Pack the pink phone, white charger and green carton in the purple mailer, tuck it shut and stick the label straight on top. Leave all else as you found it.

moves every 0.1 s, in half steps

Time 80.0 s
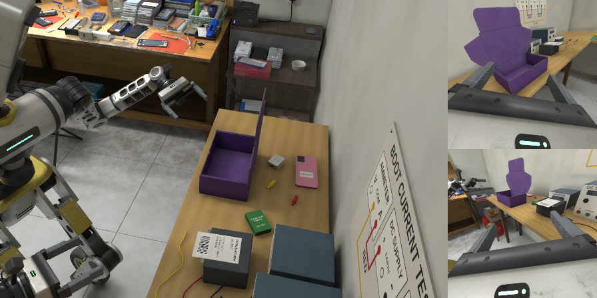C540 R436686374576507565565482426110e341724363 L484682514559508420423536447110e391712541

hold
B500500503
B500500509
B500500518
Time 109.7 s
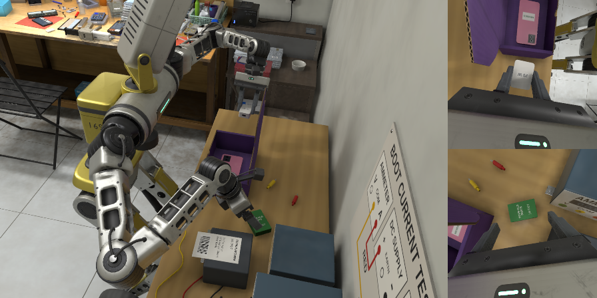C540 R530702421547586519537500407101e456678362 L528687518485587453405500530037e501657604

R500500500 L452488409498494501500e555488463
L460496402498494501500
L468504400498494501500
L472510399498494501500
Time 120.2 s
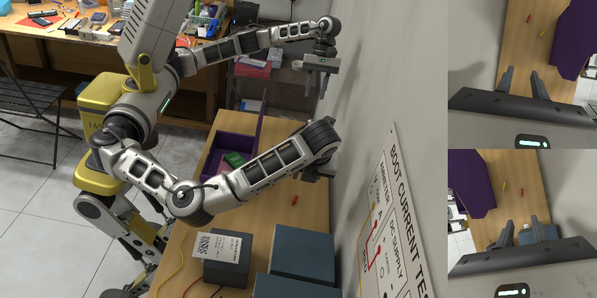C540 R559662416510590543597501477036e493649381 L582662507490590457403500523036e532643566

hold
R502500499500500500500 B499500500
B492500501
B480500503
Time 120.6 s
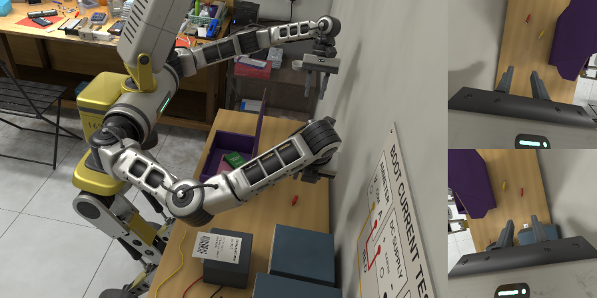C540 R559662416510590543597501477036e492649381 L581662508490590458403500523036e530643566

R497498502 B466500504
B454500505
B445500506
B442500506
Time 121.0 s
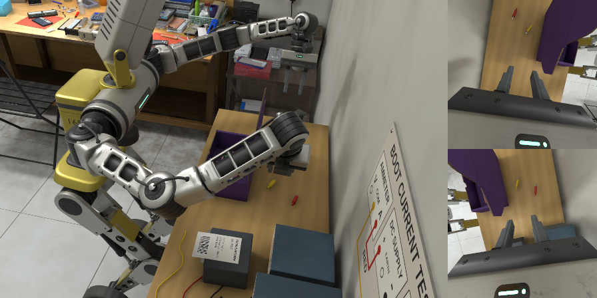C540 R541662422509590543598500478036e475649386 L562662514490590457402500522036e511643572

B443499506
B447499506
B455500505
B466500503
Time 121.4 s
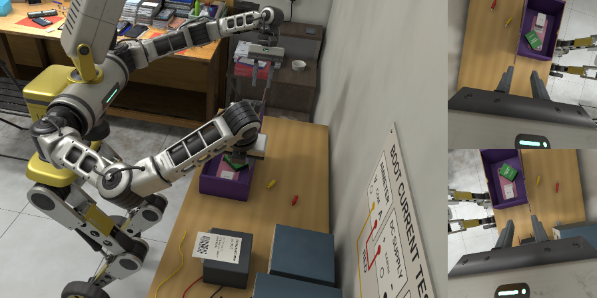C540 R519661429509590543598500480036e453649392 L538661521492590457402500520036e486643578

B480500502
hold
hold
hold
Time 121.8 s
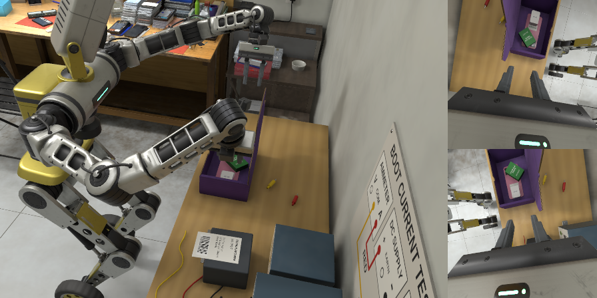C540 R514662431509590543598500480036e449649393 L533662523492590457402500520036e481643579

hold
hold
hold
R519506500 L517506494
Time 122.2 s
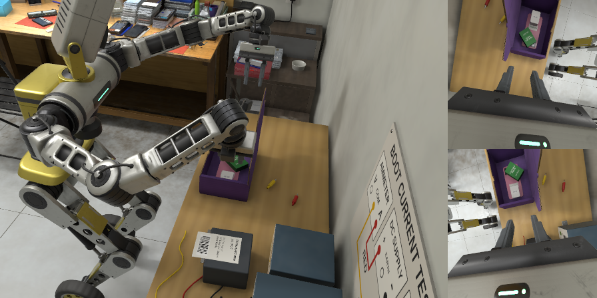C540 R515662431508590543598500480036e449649393 L533662523491590457402500520036e481643579

R538514500 L535514485
R554526504 L550528478
R558536506 L551536472
R541542512 L532542472
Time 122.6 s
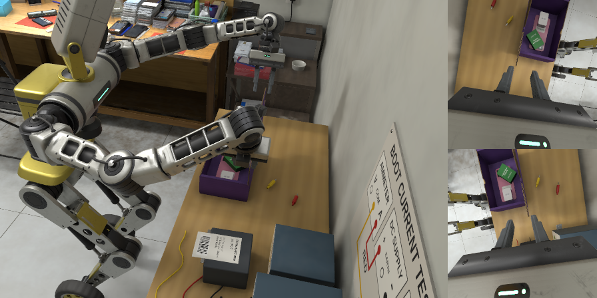C540 R525667431508590543598501480036e455648402 L543667518491590457402500520036e485642568

R519542519 L511544476
R506534517 L501534483
R503524512 L498524489
R500514504 L498512494
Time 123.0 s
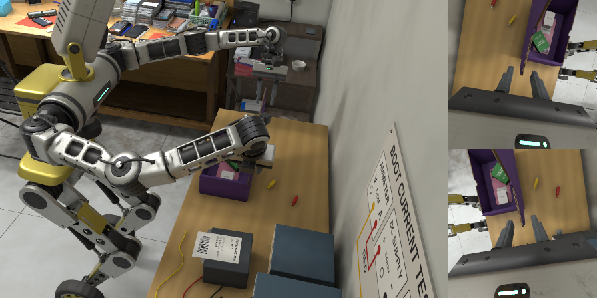C540 R528675435508590543598500480036e456651403 L544675514491590457402500520036e486646567

hold
L500500500
R500500500500500500464 L500500500500500500464
hold
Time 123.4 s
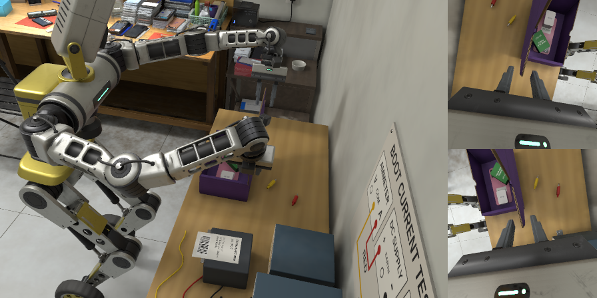C540 R528675435508590543598500480018e456652403 L544675514491590457402500520036e486647567

hold
hold
hold
hold
R498500501500502500500
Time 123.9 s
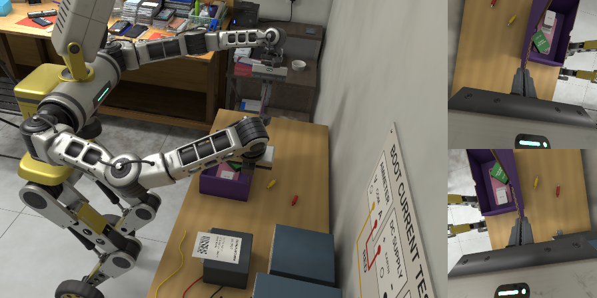C540 R528675435509590543598500480002e456652403 L544675514491590457402500520002e486647567

R497500502500506500500 L496500500500494500500
R494500502500512500500 L494500502500486500500
R489500505500522500500 L489500502500478500500
R485500507500530500500 L484500501500470500500
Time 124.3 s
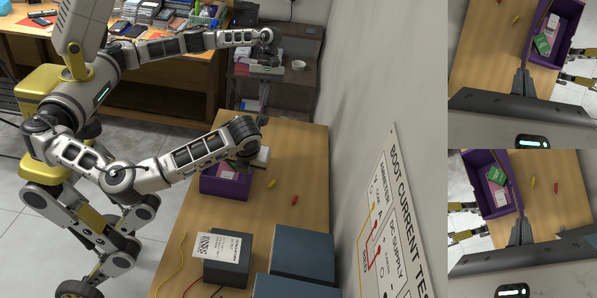C540 R526675435515590541594500467002e454653399 L542675514497590456400500507002e485648572

R484500508499532498500 L481500500499466498500
R482500509501532497500 L481500500499466498500
R482500509502534499500 L480500498497468499500
R483500511502534499500 L482500497497466499500
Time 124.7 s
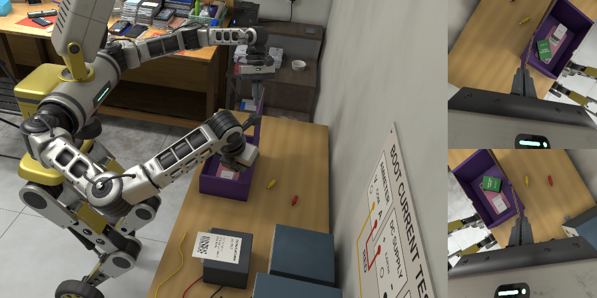C540 R522675437527589536583498444002e448656391 L538675514510590457402502481002e481649582

R484502512501534497500 L481500496498466497500
R484502512501534497500 L481502496498466497500
R485502514501534497500 L480502494496466498500
R485502514501534494500 L481502493496466498500
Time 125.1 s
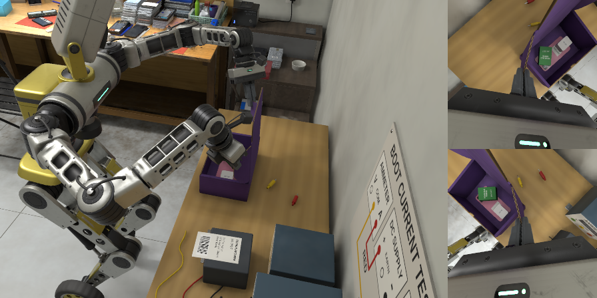C540 R519676440538588528565496424002e444657387 L533676513524588460410504456002e478649589

R485502514501534494500 L480502491497466495500
R486504516501534494500 L480502491497466495500
R486504516503532493500 L480504491495466496500
R486504516503532493500 L482504490494466494500e494490506
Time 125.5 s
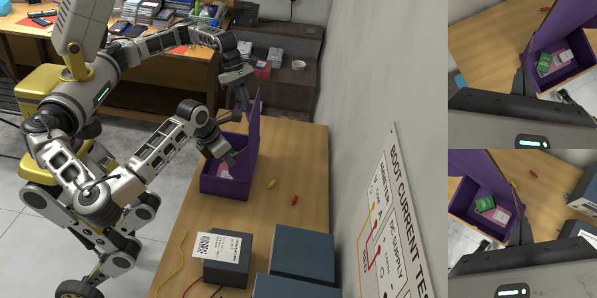C540 R515676443549586517543494410002e442657386 L529677511538586465425506434002e476649592

R487504517502534492500 L482504490494466494500
R488506519502534492500 L484504489494468494500
R488508519505532492500 L484506489494468494500
R490508518505532490500 L483506487493466493500
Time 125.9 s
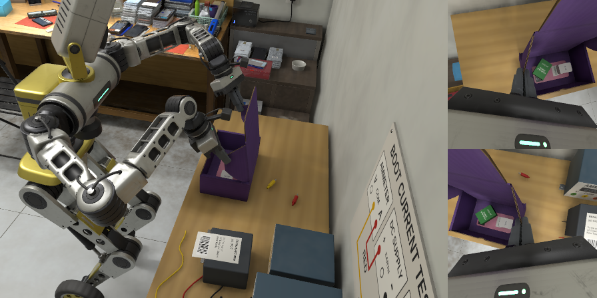C540 R513678447558582505518494402002e444657387 L525678509551582473445506417002e475647592

R490508518505532490500 L484506486493466493500
R491508520505532490500 L484508486491466494500
R491510520505532490500 L486508485490466492500
R491510520506532487500 L486508485490468492500
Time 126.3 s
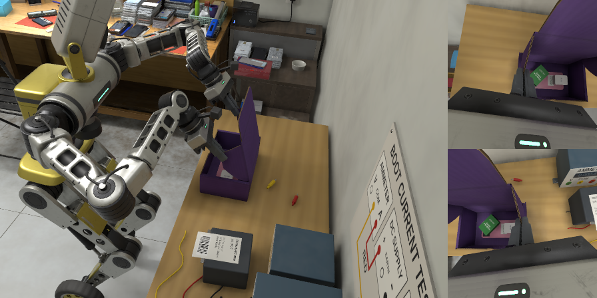C540 R511679451565576492492497400002e448658391 L522679506562576482469503405002e478647587

R492512517506530484500 L487510487491472489500
R492514517505524482500 L486514490489474486500
R489518512501516478500 L483518496490482480500
R484524508497508473500 L483522499493492474500e503510501
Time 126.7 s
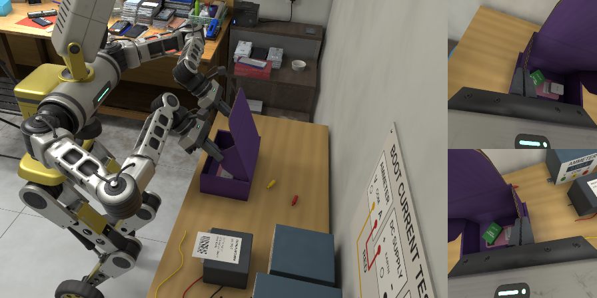C540 R509683454574565482476502403002e451661395 L519683504575565487485498401002e480649583

R483526503496502472500e492506491 L484524501495498473500e501514502
R485526502496500474500e494494494 L485524502496500474500
R489520502495500482500e498496497 L488518503497500481500
R492514503497500488500e501494497 L494512502498500489522
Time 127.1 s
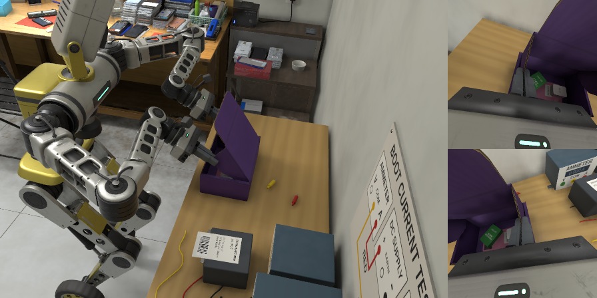C540 R506687455585550480476503403002e450661394 L516687504586549485484497401002e481653584

L497506499500500496500
hold
L500500500
hold
R499502498
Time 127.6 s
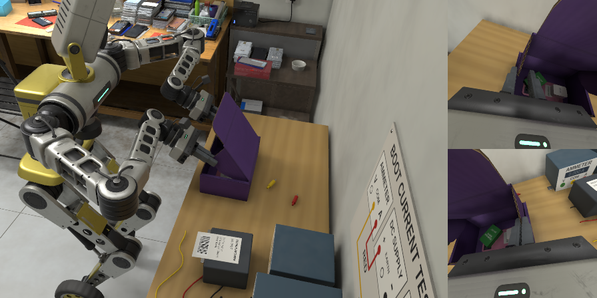C540 R506688455585548480476502403002e450661394 L516688504586549485484497401024e481654583

L498498501
L489494502
L479486504
L473468505502504499500
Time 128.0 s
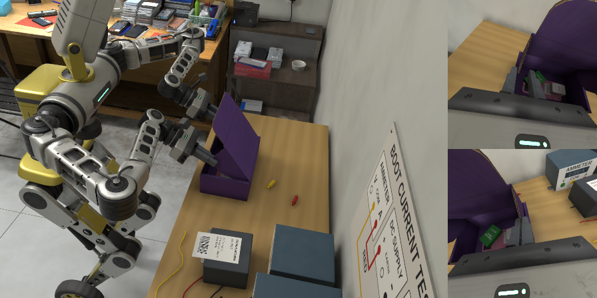C540 R506688455585548480476502403002e450661394 L512685505586549485484497401024e481653584

L475448506504508500500
L490430506511516502500
L502420506515524502500
L496426505517528501500e468456539
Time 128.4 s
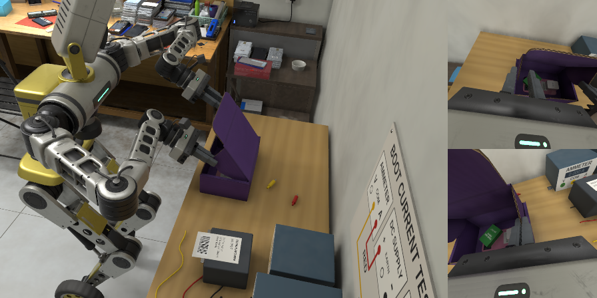C540 R506688455585548480476502403002e450661394 L510670507583551477470506405024e476646589

L485440502520530502500e471464533
L482450497520532502500e473470524
L481456493520532502500
L489458486520532502500
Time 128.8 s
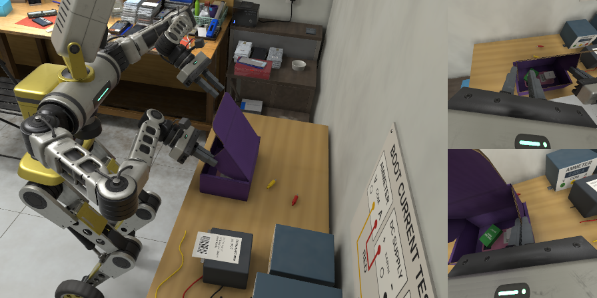C540 R506688455585548480476502403002e450661394 L506659506575556466448519417024e471638595

L498460478520532502540
L509460473520532502540
L521460470520530502524
L532466468520530502500
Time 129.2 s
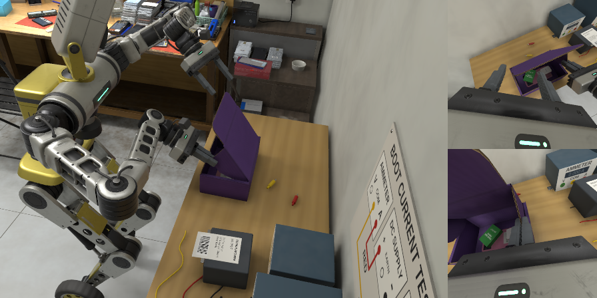C540 R506688455585548480476502403002e450661394 L509650500565563459430530435066e471634593

L538472467520532502500
L542480469520532502500
L540490470520532502500
L536502470520532502500
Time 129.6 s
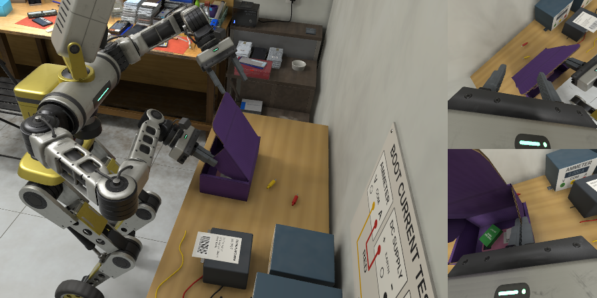C540 R506688455585548480476502403002e450661394 L518646493553571454416536459066e475632585

L531510471520530502500
L525516472519530500500
L517518475519532500500
L509518477520532502500
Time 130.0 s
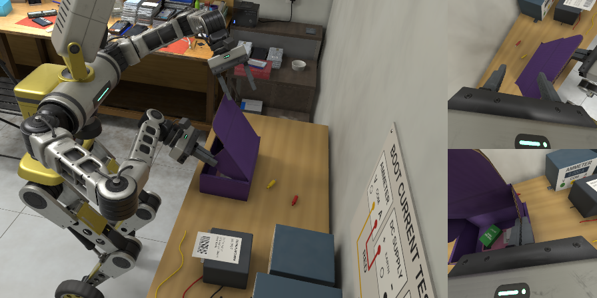C540 R506688455585548480476502403002e450661394 L523650487541579454409539486066e479633577

L502514477520530502500
L498510478520530502500
L495508482517530501500
L496506486514524500500
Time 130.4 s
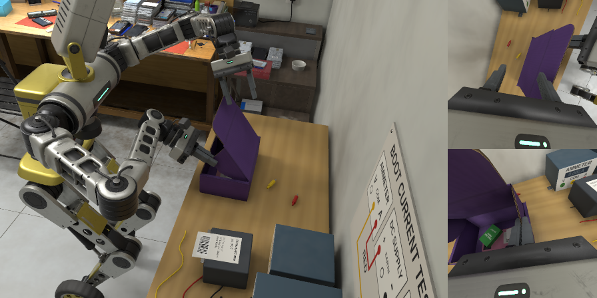C540 R505688455585548480476502403002e450661394 L522652483530586458408538513066e482632569

L496504490510514501500
L497500495504506500500
L500500500
L501500502500500500500
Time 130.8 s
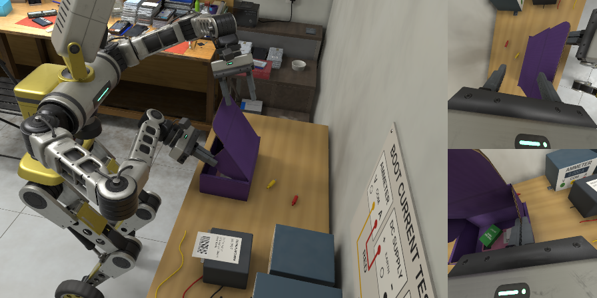C540 R505688455585548480476502403002e450661394 L522652482528587459409538518066e482632566

hold
hold
hold
L502500499
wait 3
L494506502
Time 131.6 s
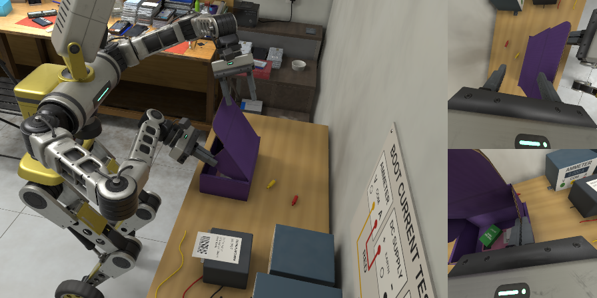C540 R505688455585548480476502403002e450661394 L522652482528587459409538518066e482632566

L487512506500502500500
L478520509
L470526512500502500500
L468530509
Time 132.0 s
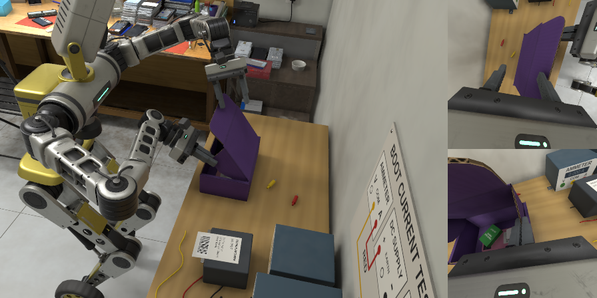C540 R505688455586547480476502403002e450661394 L517657484528587458410538519065e482634570

L472534508e495506522
L477540508
L483544506
L492548503
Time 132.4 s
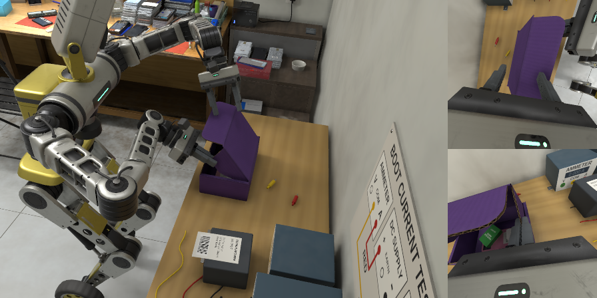C540 R505688455586547480476502403002e450661394 L513665484528586458410538519065e481636575

L498548501
L506542501
L507538500
L501526502
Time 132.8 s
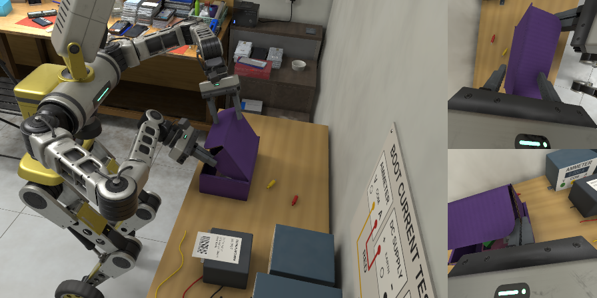C540 R505688455586547480476502403002e450661394 L513672484528587458409538519065e482640576

L490512504
L483496503
L482482505
L485474502
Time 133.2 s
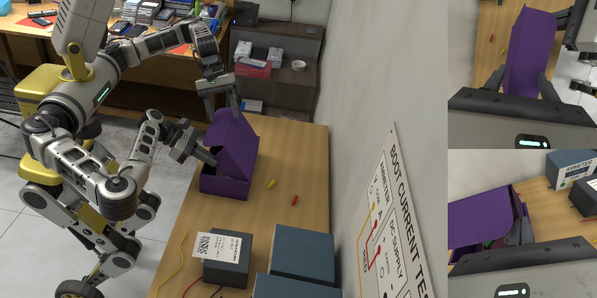C540 R505688455585548480476502403002e450661394 L510669485527587459409538519065e481639577

L493474500
L499484498
hold
L500500500
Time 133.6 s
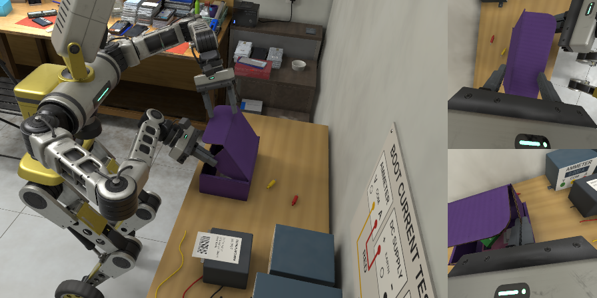C540 R505688455585548480476503403002e450661394 L509667485527587459409537520066e481638576

R500502500502500499518 L500500500500500500488
hold
R502500499501500502500 L502498499
hold
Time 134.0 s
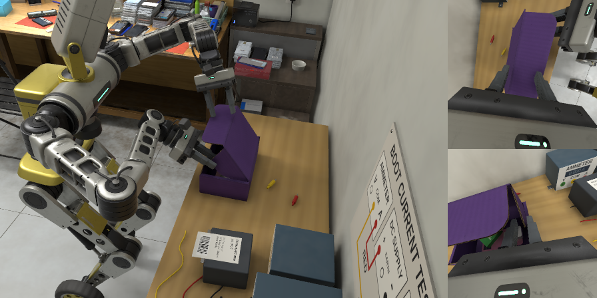C540 R506688455585549481476503403020e450661394 L509666485527587459409537520054e481638576

R500500500
hold
R498500501
R490494504
R481488507500502500500e507480503
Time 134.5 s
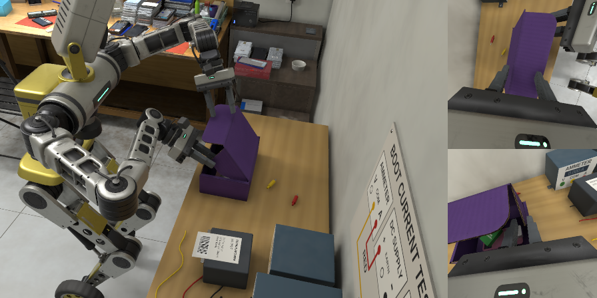C540 R504687455585549480476503403020e450661394 L510666485527587459409537520054e481637576

R469484508e508466509
R462480503500502500500e503458505
R463482479e481450481
R472488452e455454455
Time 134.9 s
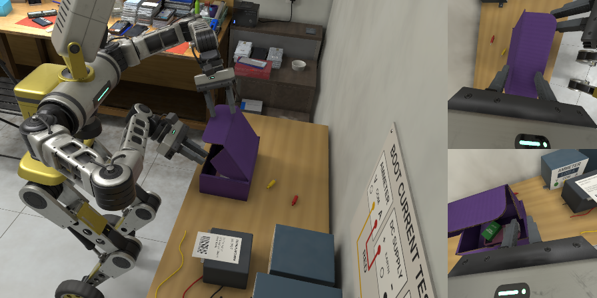C540 R496683452585548479475503403020e449652393 L510666485527587459409537520054e481637576

R486490429e430472433
R496490415500500504500e410490425
R503492411503500512500
R510496418503500517500
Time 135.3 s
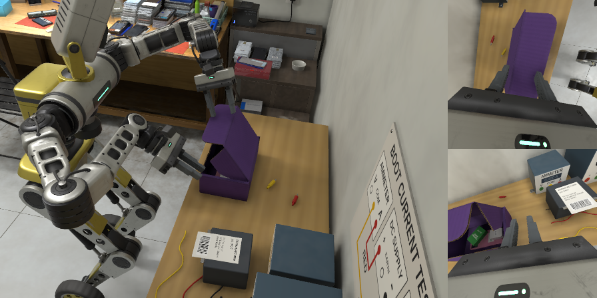C540 R496681434582554480475503403020e431648378 L510666485527587459409538520054e481637576

R517510449503498524500 L500502500
R525522480505498530500
R550528497508498531500
R575532502508498531540
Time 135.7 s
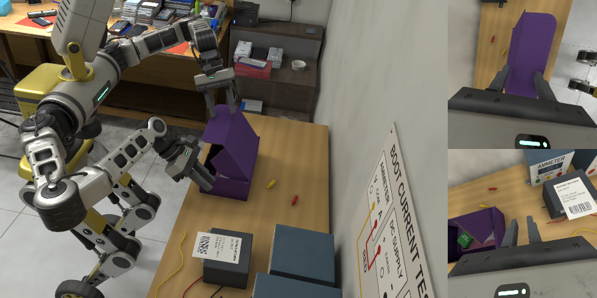C540 R502685429571569484476502403020e427648376 L509666485527587459409538520054e481637576

R583540497506498532540
R582544491506498532540
R579530495506498532540
R577512506506498532535
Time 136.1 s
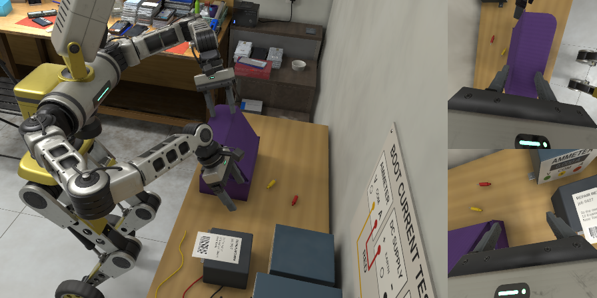C540 R523693429549587489477500403100e440649385 L509666485527587459409537520054e481637576

R574496531505498527500
R569490556505498523500
R555496579503498519500
R544506593502500515500
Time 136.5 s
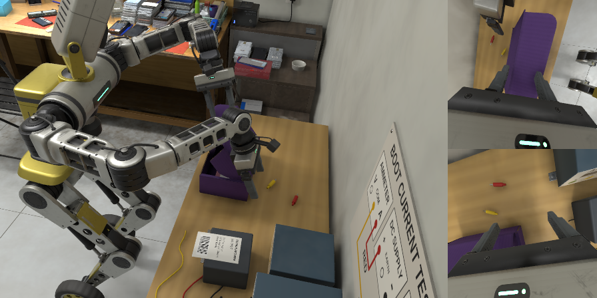C540 R536692442533594493478500402100e456647404 L509666485527587459409537520054e481637576

R534512599501500513500
R528516601503500512500
R522520595503500512500
R516524585502500511500
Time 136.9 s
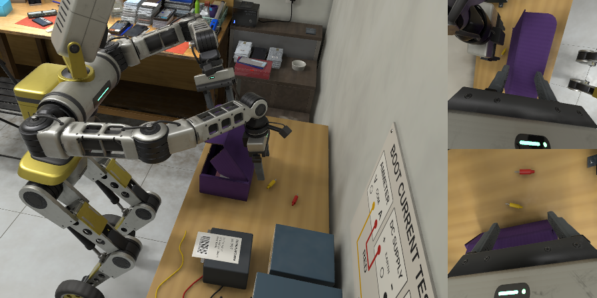C540 R542696463523597495478500402100e466649429 L509666485527587459409537520054e481637576

R507532560500498507500
R500540533500498504500
R491536513
R484524505 L500502500
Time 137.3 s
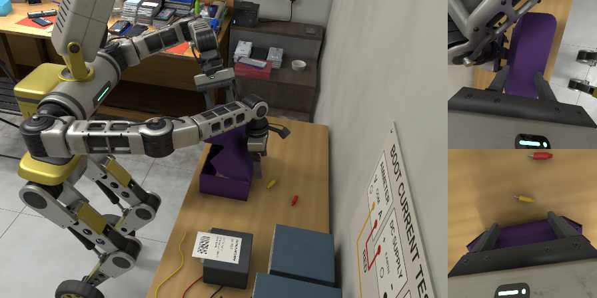C540 R541704470520598496479500402100e467652438 L509666485527587459409537520054e481637576

R485514502 L500506500
R488506503 L497514499
L496522500
L497530502
